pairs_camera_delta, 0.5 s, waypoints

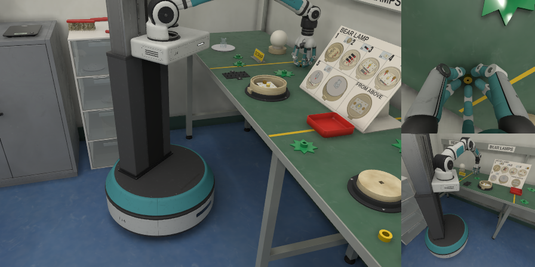R 522 -361 1749, -2 86 51, -17 -50 85, 30, tips 0 -23 147, 22 -7 146, 13 18 147, -13 19 147, -22 -7 147. Base. Camera 1387, 2 -86 -51

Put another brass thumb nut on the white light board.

position x=+0 y=+0 z=+0 rotation rx=+0.0 ry=+0.2 rz=+0.1 grip=-18 thumb thumb_x=+0 thumb_y=+11 thumb_z=+0 index index_x=-9 index_y=+3 index_z=+0 middle middle_x=-6 middle_y=-8 middle_z=+0 ring ring_x=+6 ring_y=-9 ring_z=+0 little little_x=+11 little_y=+3 little_z=+0 | base forward=+0 left=+0 turn_left=+0.0
